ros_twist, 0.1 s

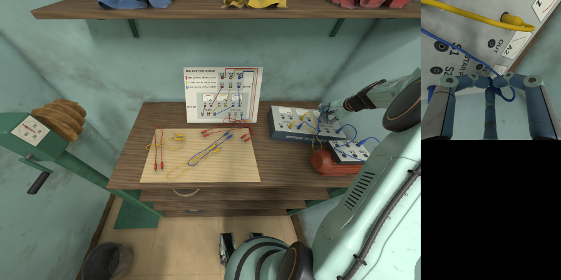R 581 -385 1025, 53 -12 -84, 83 -16 54, 9, tips 0 -12 132, 11 6 132, -12 6 132. Base. Camera 47 209 1521, 60 -1 -80, -1 -100 0

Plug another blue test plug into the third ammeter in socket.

twist: {linear: {x: -0.003, y: -0.003, z: -0.004}, angular: {x: -0.03, y: -0.02, z: 0.00}}
gripper: {position: 0.000}
thumb: {thumb_x: 0.000, thumb_y: 0.000, thumb_z: 0.000}
index: {index_x: 0.000, index_y: 0.000, index_z: 0.000}
middle: {middle_x: 0.000, middle_y: 0.000, middle_z: 0.000}
cmd_vel: {linear: {x: 0.000, y: 0.000}, angular: {z: 0.00}}
